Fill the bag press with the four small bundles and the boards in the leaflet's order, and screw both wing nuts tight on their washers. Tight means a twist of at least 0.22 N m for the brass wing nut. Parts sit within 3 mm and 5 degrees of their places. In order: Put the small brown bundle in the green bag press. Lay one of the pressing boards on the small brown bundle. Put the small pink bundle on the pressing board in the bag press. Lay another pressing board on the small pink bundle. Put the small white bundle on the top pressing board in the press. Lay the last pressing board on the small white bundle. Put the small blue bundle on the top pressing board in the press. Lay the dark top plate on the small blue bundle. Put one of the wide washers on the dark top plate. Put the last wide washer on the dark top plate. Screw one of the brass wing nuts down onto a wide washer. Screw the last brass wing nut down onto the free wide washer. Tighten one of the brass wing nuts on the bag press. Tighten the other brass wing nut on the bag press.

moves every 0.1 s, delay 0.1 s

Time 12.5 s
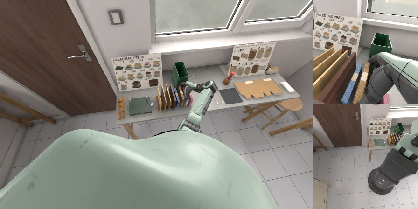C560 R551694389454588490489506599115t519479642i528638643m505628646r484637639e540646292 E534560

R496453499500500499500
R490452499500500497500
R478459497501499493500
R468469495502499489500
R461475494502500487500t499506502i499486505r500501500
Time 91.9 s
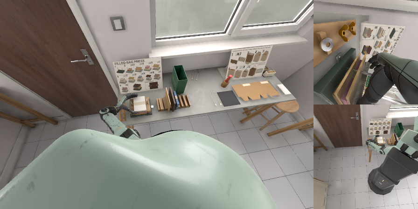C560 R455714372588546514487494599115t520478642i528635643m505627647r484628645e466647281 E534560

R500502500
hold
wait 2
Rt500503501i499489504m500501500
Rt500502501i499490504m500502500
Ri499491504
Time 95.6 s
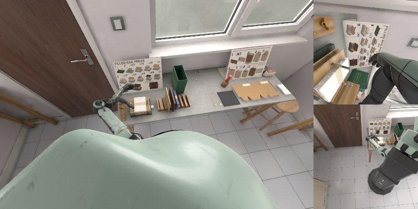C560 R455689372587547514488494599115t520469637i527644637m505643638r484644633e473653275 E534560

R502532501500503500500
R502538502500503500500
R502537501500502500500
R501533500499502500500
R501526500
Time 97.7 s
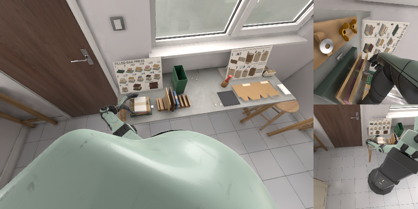C560 R456716372588546508493495600115t520474640i527637641m505638641r484635641e463643285 E534560

hold
Rt499503502i500496502m500498502r500498501
Rr500498501
Rm500498501r500498501
Ri500495502
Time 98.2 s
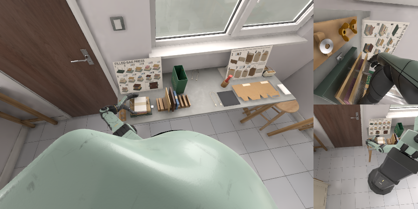C560 R456716372588546508493495600115t519477641i527636643m505634644r484631643e463643285 E534560

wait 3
R500501500
hold
hold
Rt502502501
Rt502503501i500495503m500499501r499498501
hold
R500500501500499500500t501502501r500499501
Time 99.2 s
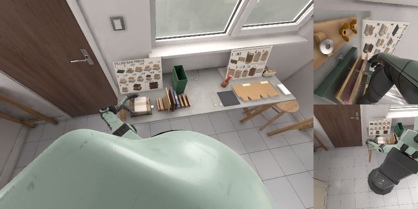C560 R456716372588546508493495600115t519477642i527636643m505634644r484630643e462643286 E534560

R498500501500498500500t501501500i500495502
R498501500500497500500
R497501499500497500500i500497501
R498500499500498500500
Rt501500500m500501500
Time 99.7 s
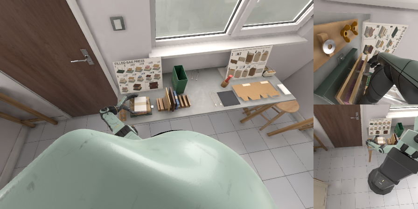C560 R455716373588546512490495599115t520477641i526635643m505633645r484629644e464645284 E534560

R499500500
hold
Ri500498501
R500500500500499500500
R499500499500497500500
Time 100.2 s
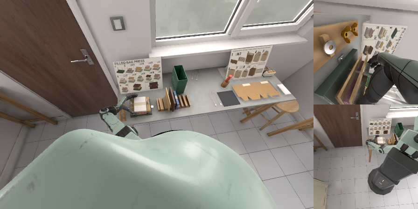C560 R454716373588546513488495599115t520477641i527635643m505634645r484629644e464645283 E534560

R498500499500496500500
R498500498500496500500
R498500499
hold
hold
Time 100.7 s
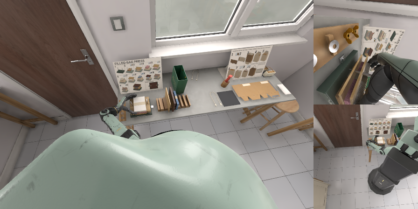C560 R453716372587547517483495598115t520476641i527635643m505634645r484629644e467648280 E534560

hold
Ri500499501
Rt501500500i500501500
Rt500499500r500501500
Rt500499499i500500499m500501499r500501499
Rt498498499i500501499m500502499r500502499
Rt500498498i500502498m500503498r500502499
Rt499495497i500505496m500506496r500505497
Rt501493497i500507494m500508494r500510493
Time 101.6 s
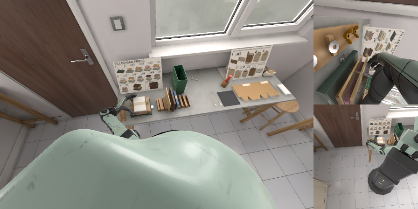C560 R453716372587547517483495598115t519474639i527638642m505636644r484631643e467648280 E534560

Rt500496498i500505496r500508493
Rr500508494
Rr500505496
hold
hold
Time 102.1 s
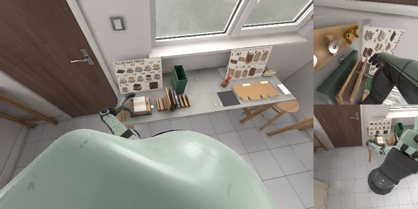C560 R453716372587546517483495598115t520469637i527644637m505644638r484643634e467648280 E534560

R500490499
R500479499
R500469500
R501463500
R501461500
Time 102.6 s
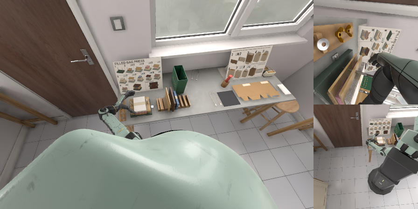C560 R453708372587547517483495598115t520470637i527644637m505644638r484644633e470651277 E534560

R500463500
R500470500500500499500
R500478500
R500488500
hold
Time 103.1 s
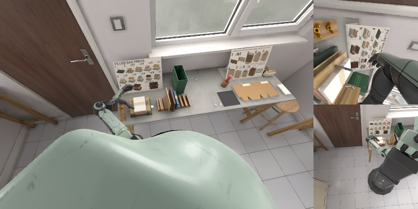C560 R453690372586547518483495598115t520470637i527644637m505644638r484644633e473654274 E534560

hold
hold
Rt500499500i501499501
Rt500503503i502495505m501497502r500490504
Rt501509506i503489508m502492506r499453505
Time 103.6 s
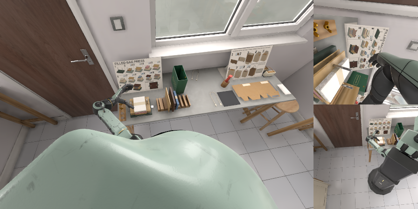C560 R453689372587546517483495598115t520469637i527643638m505644638r484644633e473653274 E534560

Rt500515509i503490508m502487509r501414476
Rt499514508i502489507m502487509r503422448
Rt501509504i501489505m501490506r502459450
Rt500504502i500493503r502490474
Rr501498492
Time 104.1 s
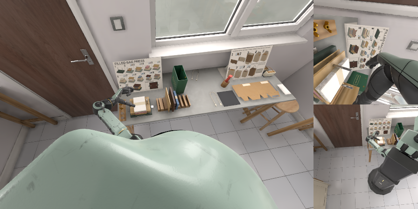C560 R453689372587546517483495598115t520486647i531625649m508627650r486549588e473653274 E534560

Rr500500493
R504499501496501500500t500509502i500496501m500496500r500500495
R510497503489502499500t500512502i500492501m500493500
R517496505482503499500t500512501i500490500m500490500
R523495507475503500500t500508500i500494499m500490500
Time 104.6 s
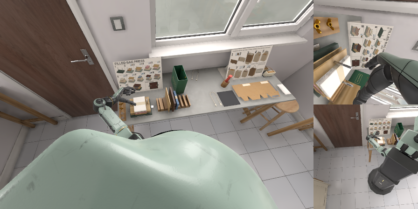C560 R456688373588547510485507599104t520495649i530616652m508621650r487548580e473653276 E534560

R527494508472502502500t500506500m500489500
R528493507471501504500i500496499m500489500
R528493506472499506500t500502498i500493499m500489500
R529493507472497508500t500505499i500490499m500490500
R530494507473494511500t500508500i500490500m500490500
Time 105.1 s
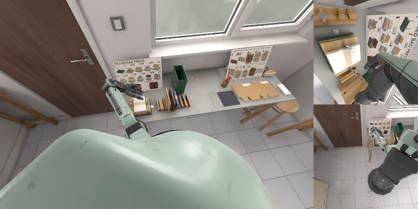C560 R471685375585550484483555582081t520504649i530606650m508603650r487548580e475647289 E534560

R530495506475493514500t500510500i500490500m500489500
R531496506478491515500t500511500i500489500m500489500
R532497506480490517500t500510500i500489500m500489500
R532498505482488520500t500510500i500489500m500489500
R533499505485487521500t500510500i500490500m500489500
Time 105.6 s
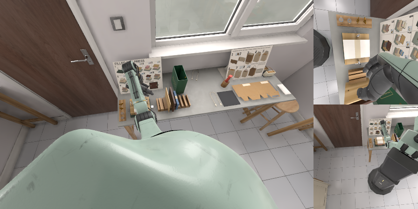C560 R487684379573562473452575545049t520519649i530589650m508586650r487548580e486641303 E534560

R533500505489486522500t500510500i500489500m500489500
R533503504492485523500t500510500i500489500m500495500
R533504503495485524500t500511500i500495500m500496500
R533504503499485524500t500509500i500496500
R533505503502484524500t500505498i500496499m500495498r500500499
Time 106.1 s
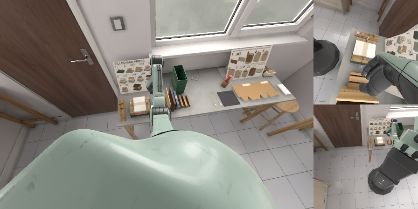C560 R504686381548585479415551514020t520535649i530574650m508574650r487548580e504639310 E534560

R532507502505484524500t499500500i500499500m500499500r500500499
R531507502508485523500t500501500r500501500
R530507501511486522500t501510498i500496499m500497499r500500498
R527506501512488519500t500501500i501500500m500501500r500500501
R521505500510491514500t500499500i500501500
